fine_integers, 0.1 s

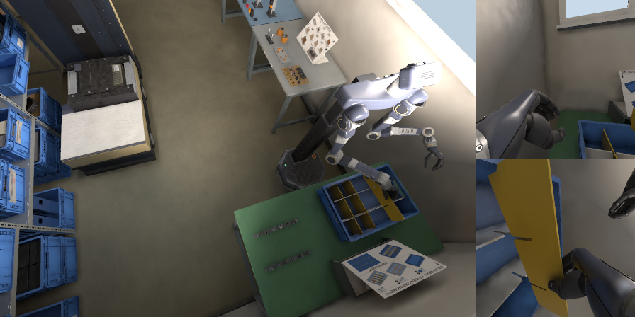R 556 60 1015, 73 2 -69, -15 98 -13, 0, tips 15 39 125, 22 55 126, 5 53 125, -12 49 122, -28 51 109. L 468 365 1143, 59 -41 -69, -79 -44 -41, 25, tips 15 -27 124, 21 -67 125, 4 -67 125, -12 -67 122, -28 -70 109. Base. Camera 470 -1108 2326, -34 20 -92, 33 94 8
55638,5960,101532,-2372,23169,-762,42,1537,3893,12486,2198,5526,12609,470,5344,12464,-1216,4928,12152,-2780,5077,10915,46846,36521,114281,-23675,16550,-12273,2473,1508,-2713,12413,2098,-6678,12547,412,-6695,12542,-1247,-6738,12166,-2768,-6973,10926,0,0,0

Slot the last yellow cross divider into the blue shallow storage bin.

55605,6033,100060,-2389,23171,-728,0,1463,5411,11957,2076,4501,12216,475,5213,12395,-1154,4570,11988,-2774,5073,10916,46864,36531,114271,-23671,16550,-12274,2473,1509,-2713,12413,2098,-6678,12547,412,-6695,12542,-1247,-6738,12166,-2768,-6973,10925,3,-16,-1
